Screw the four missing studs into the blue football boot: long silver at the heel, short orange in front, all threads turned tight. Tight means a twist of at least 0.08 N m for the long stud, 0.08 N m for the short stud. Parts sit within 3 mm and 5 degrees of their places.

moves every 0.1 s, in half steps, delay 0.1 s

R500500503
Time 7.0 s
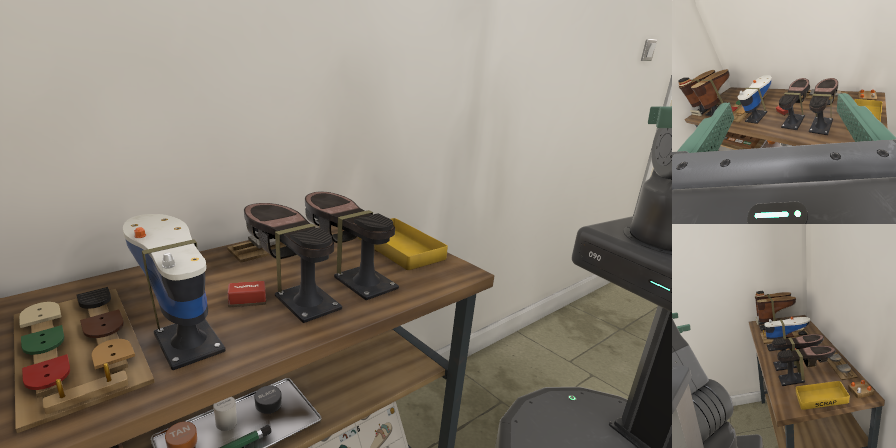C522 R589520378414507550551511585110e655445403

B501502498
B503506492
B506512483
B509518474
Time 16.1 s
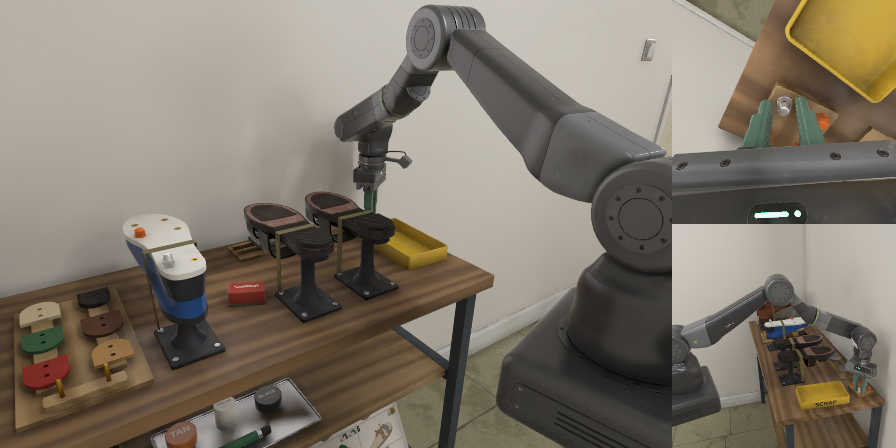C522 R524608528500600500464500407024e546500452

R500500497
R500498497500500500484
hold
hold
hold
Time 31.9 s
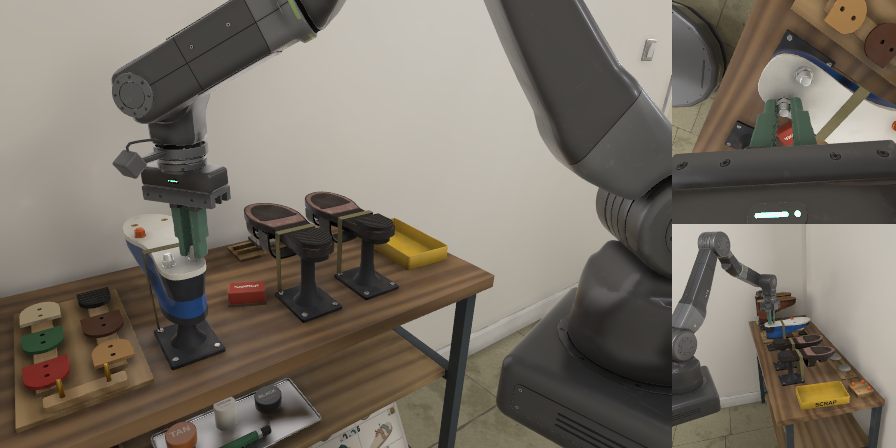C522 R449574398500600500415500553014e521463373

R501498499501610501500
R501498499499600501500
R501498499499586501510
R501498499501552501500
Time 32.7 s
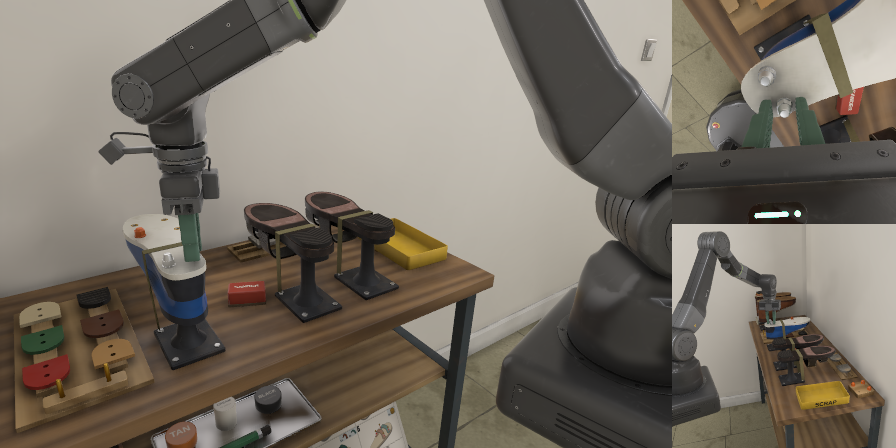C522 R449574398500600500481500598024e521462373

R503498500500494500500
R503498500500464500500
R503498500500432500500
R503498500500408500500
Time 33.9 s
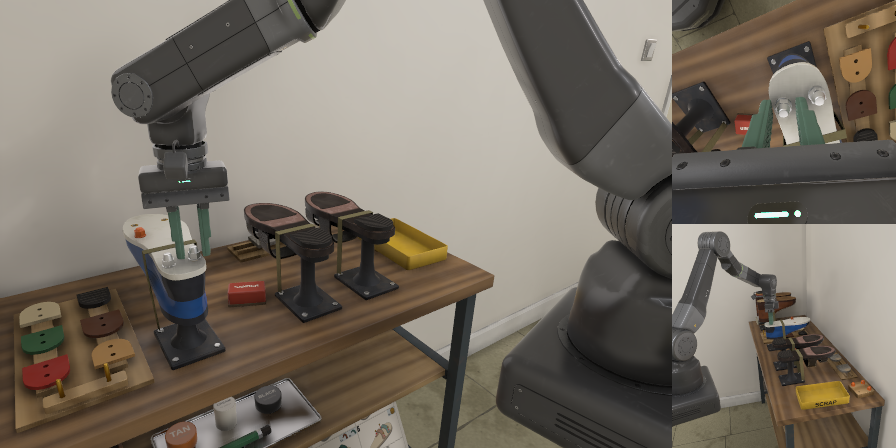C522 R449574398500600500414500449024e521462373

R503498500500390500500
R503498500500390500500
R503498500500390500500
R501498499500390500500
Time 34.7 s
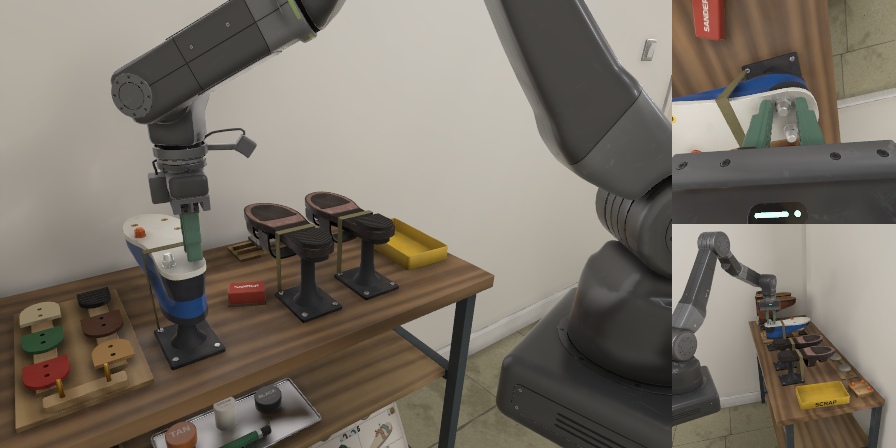C522 R449574398500600500559500419024e521462373

R503498500500390500500
R503498500500390500500
R503498500500390500500
R503498500500390500500
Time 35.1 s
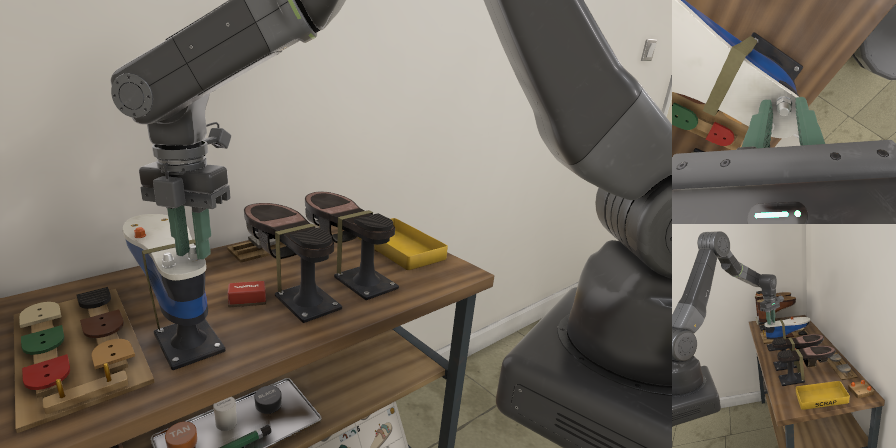C522 R449574398500600500599500490024e521462373

R503498500500392500500
R503498500500402500500
R503498500499416501500
R503498500499450501500
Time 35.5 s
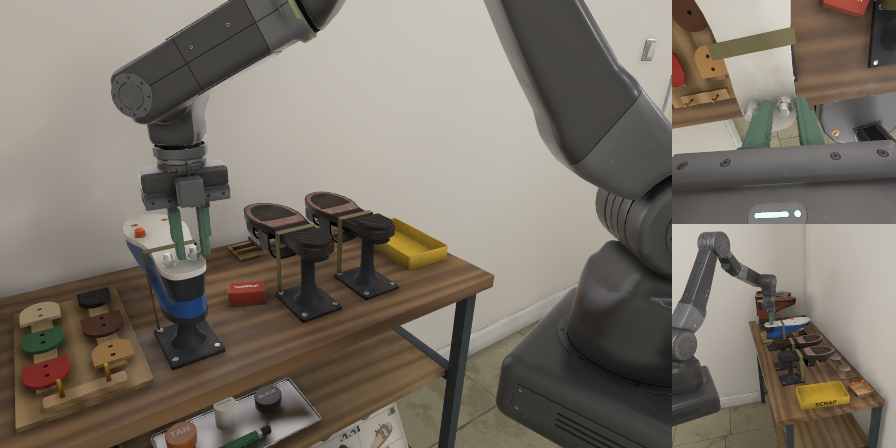C522 R449574398500600500580500560024e521462373

R503498500500482500500
hold
R503498500500502500484
hold
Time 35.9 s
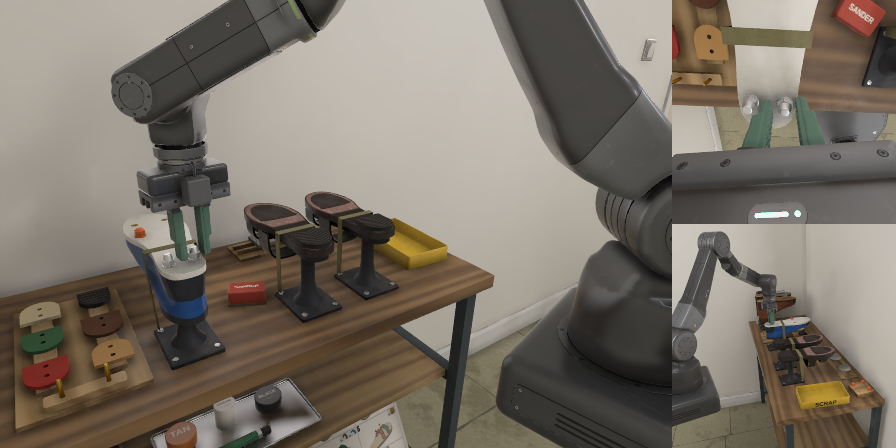C522 R449574398500600500576500565024e521462373

hold
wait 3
R500498500500500500504
R500498500500506500500
R500498500501534501500
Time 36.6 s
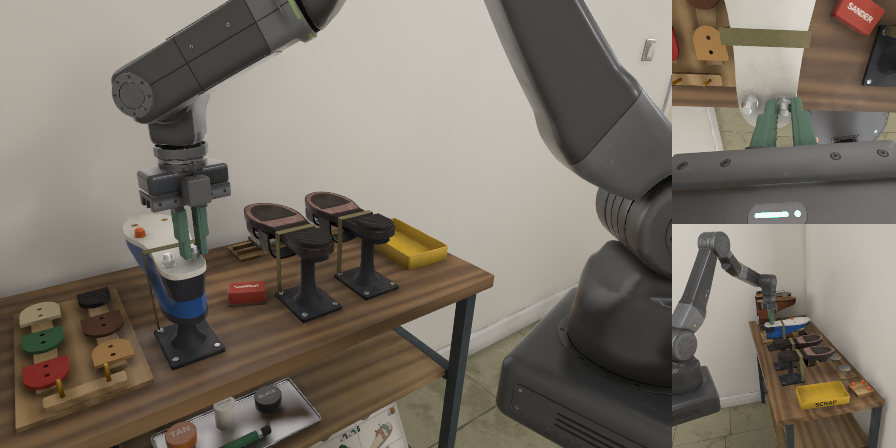C522 R449574398501600500576499565014e521463373

R500498500501568501500
R501498499500594503500
R501498499500606503500
R501498499500610500500
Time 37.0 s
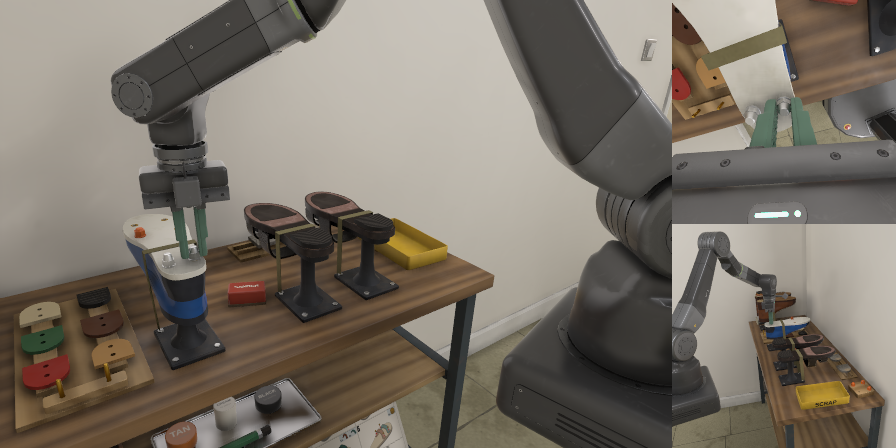C522 R449574398500600500599500515014e521462373

R503498500500610500500
R503498500500610500500
R503498500500610500500
R503498500500610500500
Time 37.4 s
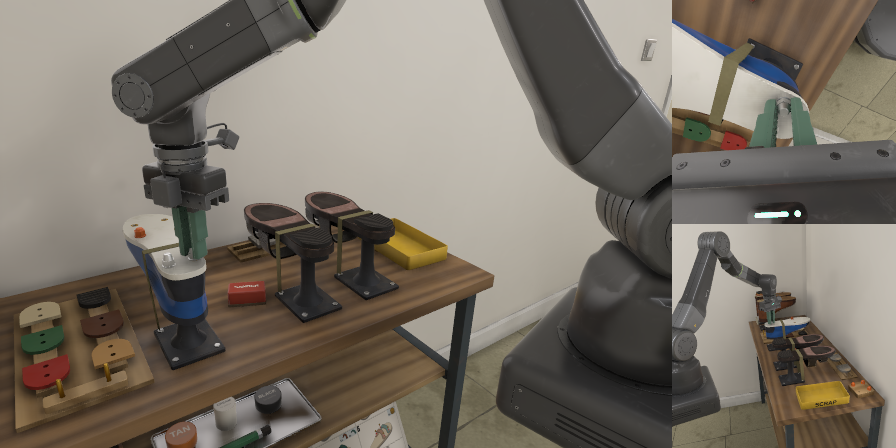C522 R449574398500600500578500437014e521463373

R503498500500610500500
R503498500500610500500
R501498499500610500500
R501498499500610500500
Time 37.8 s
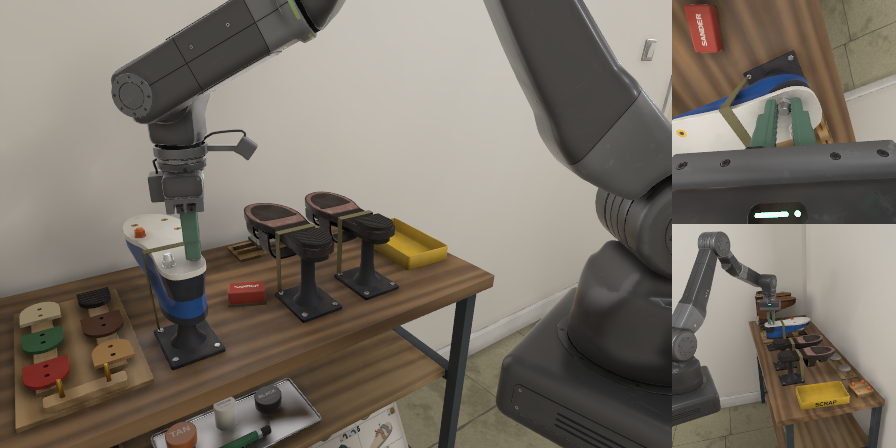C522 R449574398500600500505500400014e521463373

R501498499500608500500
R501498499501610501500
R501498499501610501500
R501498499499610501500
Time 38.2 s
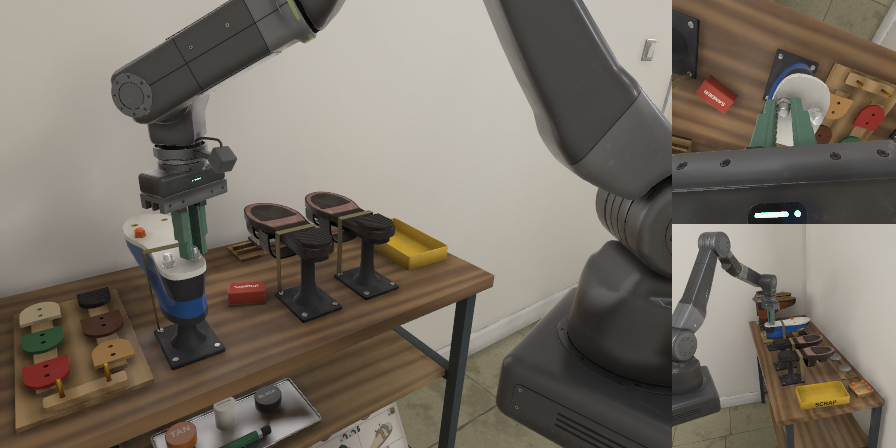C522 R449574398500600500429501429014e521463373

R501498499499610501500
R501498499500610500500
R501498499500610500500
R501498499500610503500
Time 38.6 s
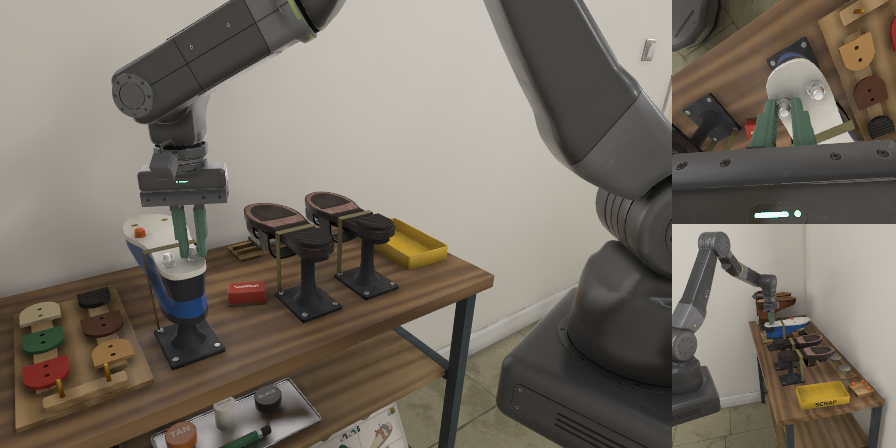C522 R449574398501600500400501505014e521463373

R501498499500608503500
R501498499500608500500
R501498499500608500500
R501498499500600500500
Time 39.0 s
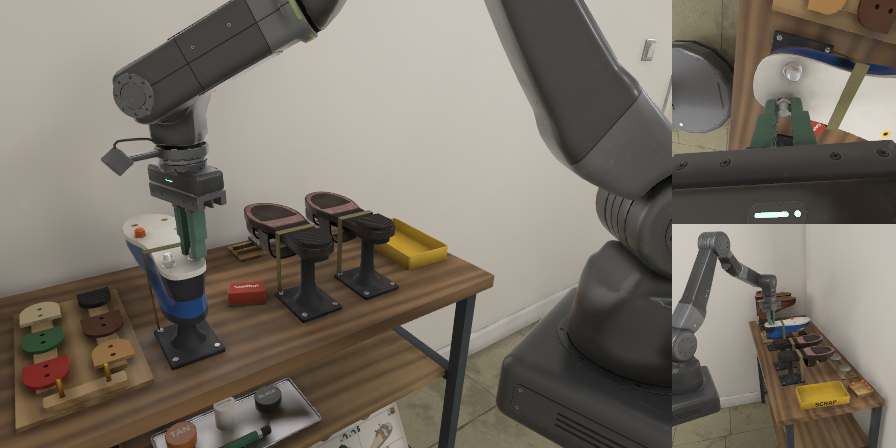C522 R449574398501600500436500577014e521463373

R501498499501584501510
R501498499501550501500
R501498499499518501500
hold
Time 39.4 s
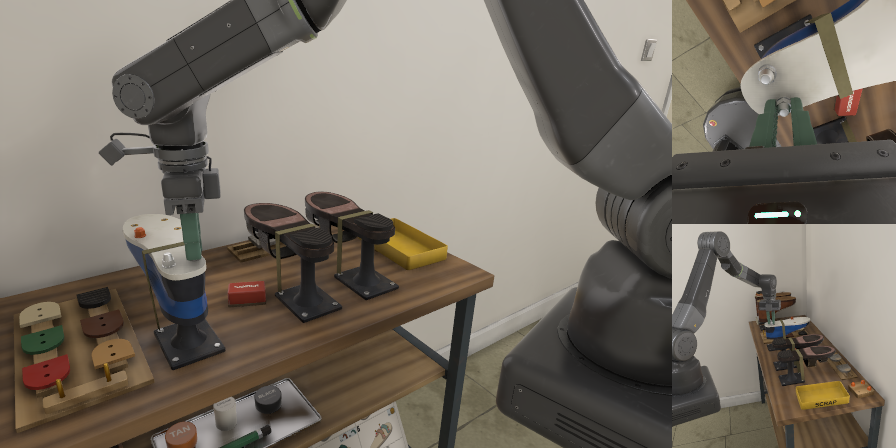C522 R449574398500600500481500598023e521462373

R503498500500494500500
R503498500500464500500
R503498500500430500500
R501498501500406500500
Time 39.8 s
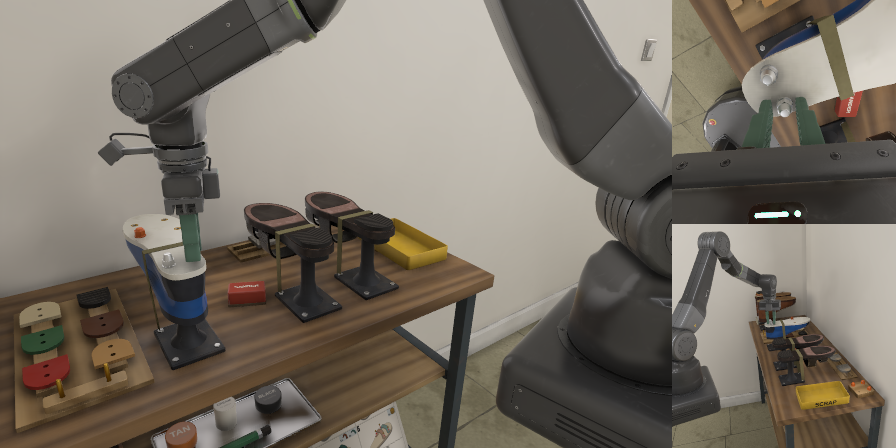C522 R449574398500600500463500593024e521463373

R503498500500394500500
R503498500500392500500
R503498500499390501500
R503498500499390501500
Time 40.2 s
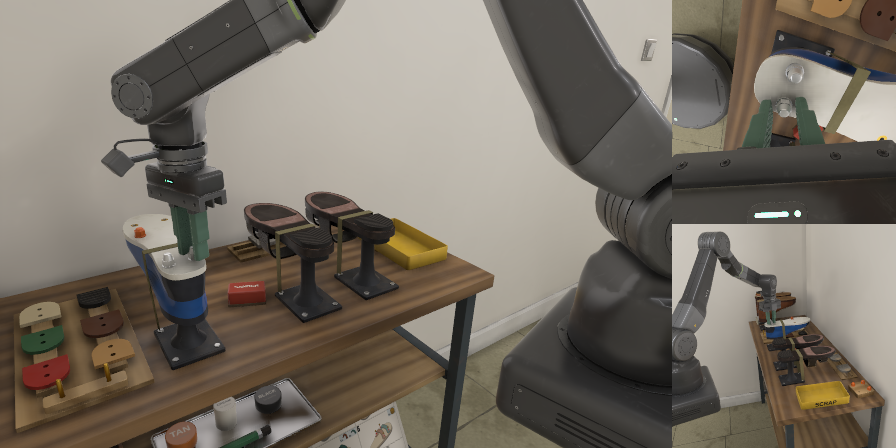C522 R449574398500600500408500539024e521463373

R503498500500390500500
R501498499500390500500
R501498499500390500500
R503498500500390500500
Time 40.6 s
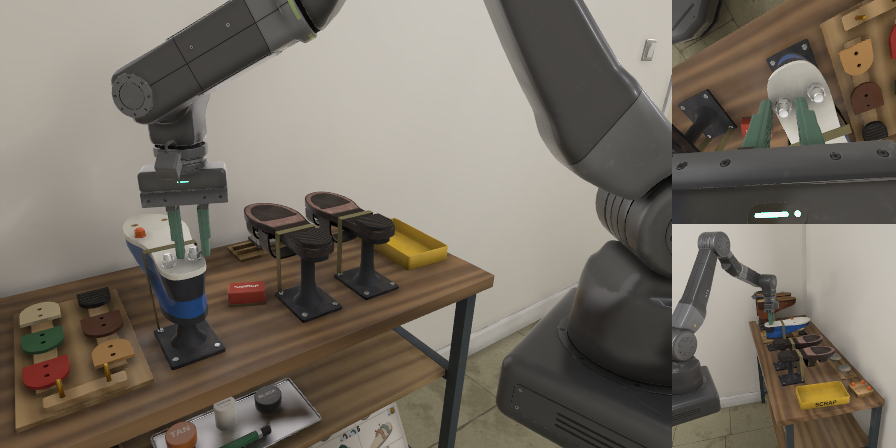C522 R449574398500600500409500458024e521463373

R503498500500390500500
R503498500500392500500
R503498500500392500500
R503498500500390500500
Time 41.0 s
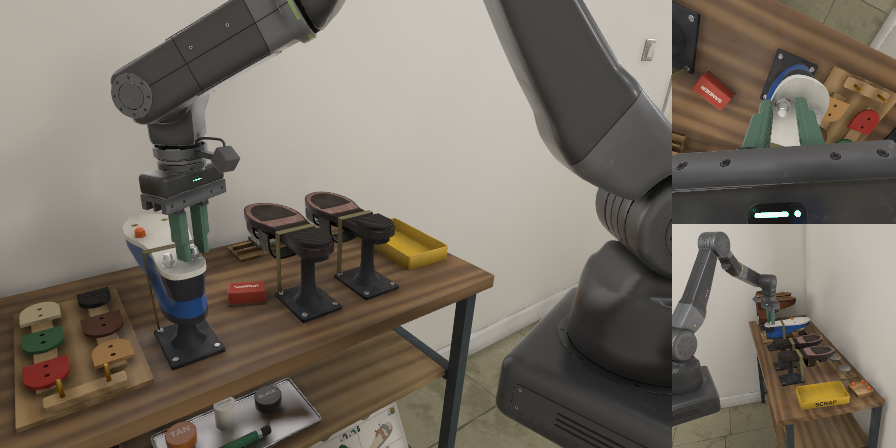C522 R449574398500600500470500405024e521463373

R503498500500390500500
R503498500499390501500
R503498500499390501500
R503498500500390500500
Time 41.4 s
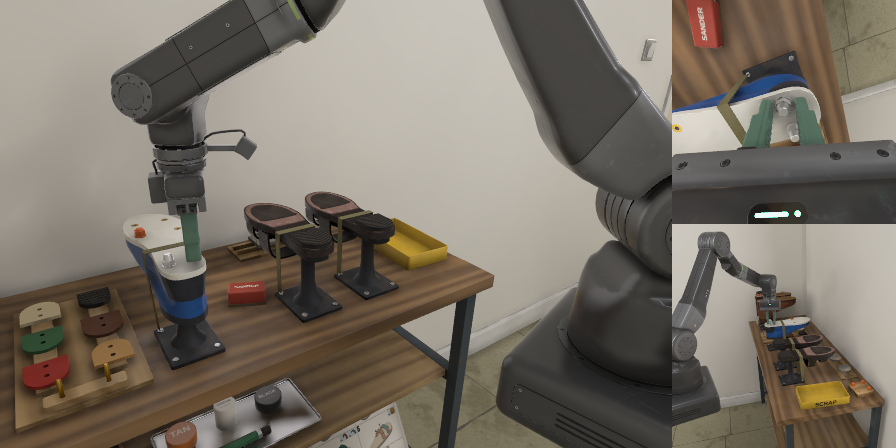C522 R449574398500600500551500414024e521463373

R503498500500390500500
R503498500500390500500
R503498500501390501500
R503498500501390501500
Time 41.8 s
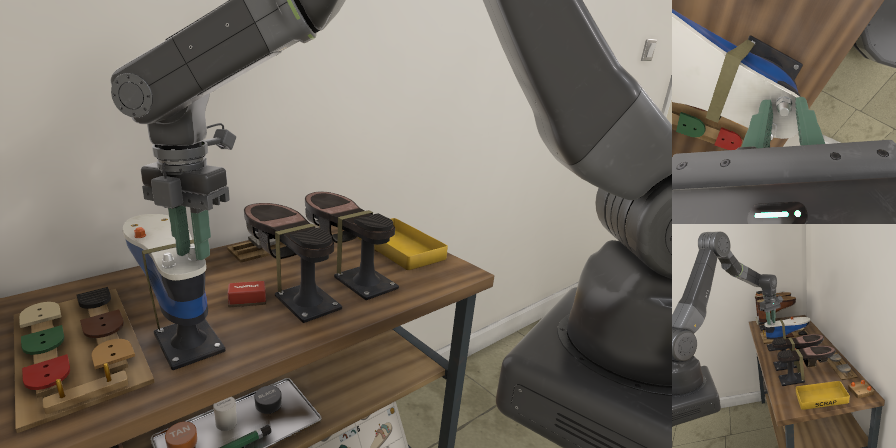C522 R449574398501600500598499480024e521463373

R503498500500392500500
R503498500500402500500
R503498500500416500500
R503498500500450500500
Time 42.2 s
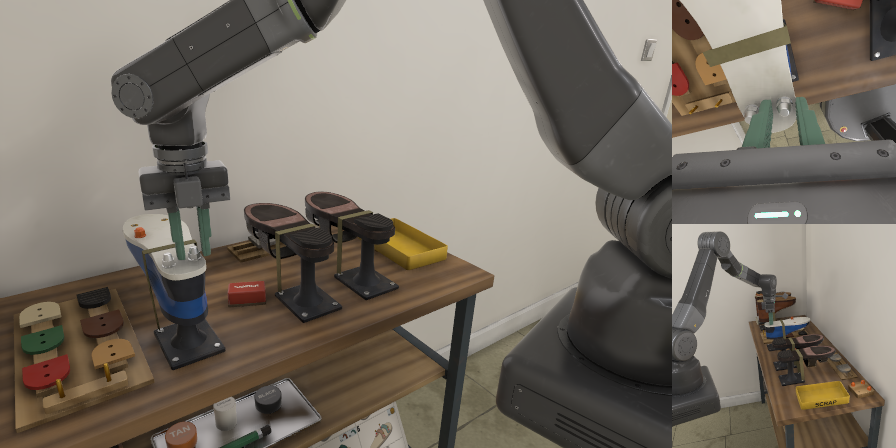C522 R449574398500600500584500554024e521462373

hold
hold
R503498500499500501484
hold
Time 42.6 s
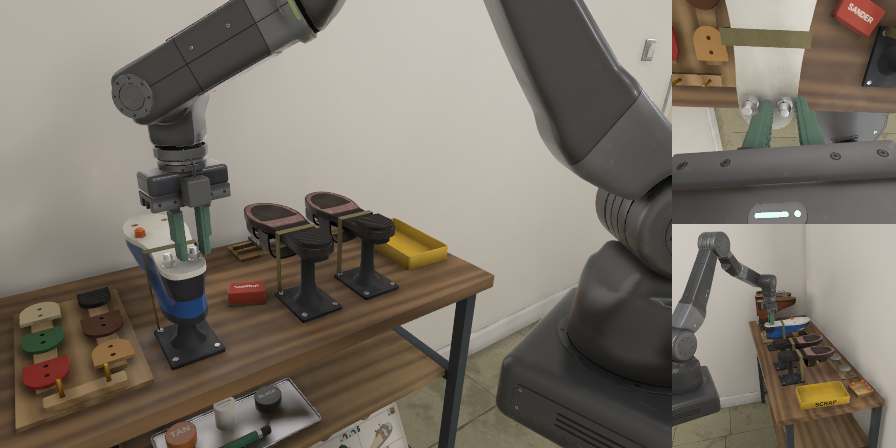C522 R449574398500600500576500565024e521463373

hold
hold
hold
hold
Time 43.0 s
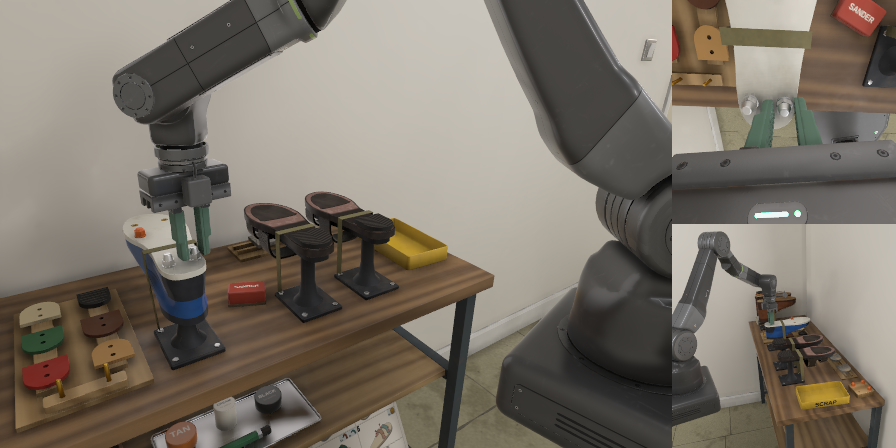C522 R449574398500600500576500565014e521462373

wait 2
R501498499500500500504
R501498499500506500500
R501498499500536500500
R501498499500570500500
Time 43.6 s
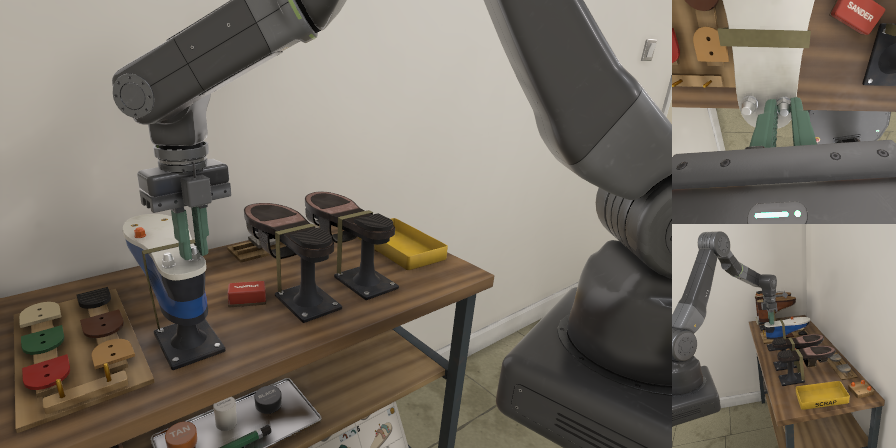C522 R449574398500600500583500556014e521463373

R501498499500592500500
R501498499500606500500
R501498499500610500500
R503498500500610500500
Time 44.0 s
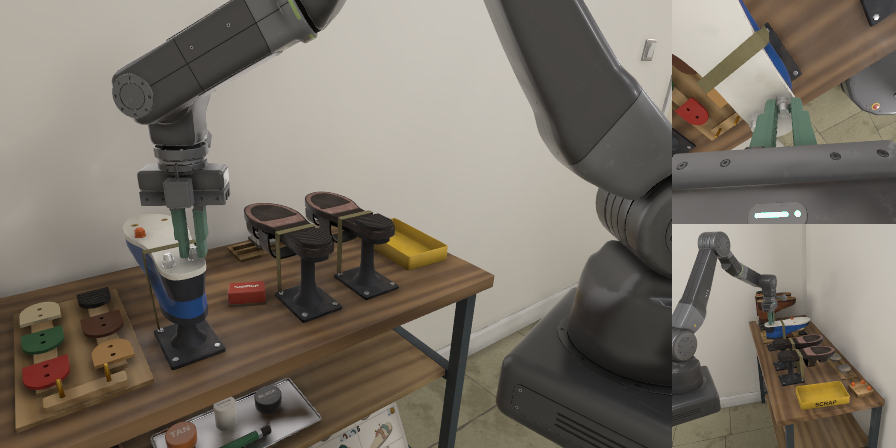C522 R449574398500600500599500484014e521463373

R503498500500610500500
R503498500500610500500
R501498499500610500500
R501498499500610500500
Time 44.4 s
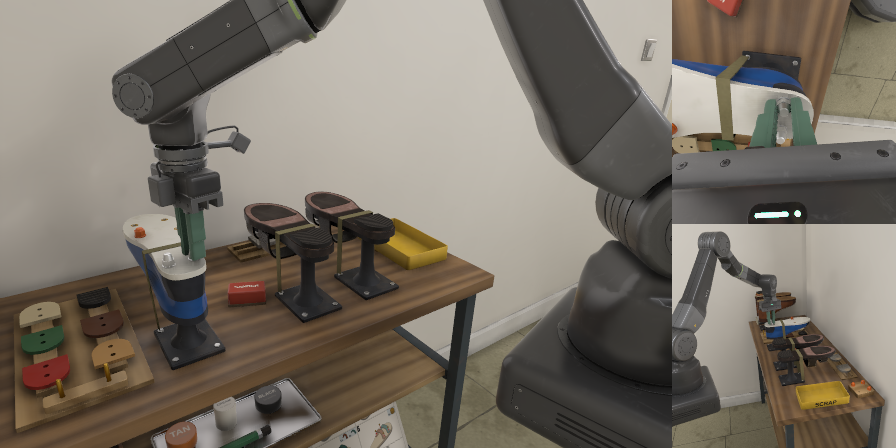C522 R449574398500600500555500416014e521463373

R501498499500610500500
R501498499500610500500
R501498499500610500500
R501498499500610500500
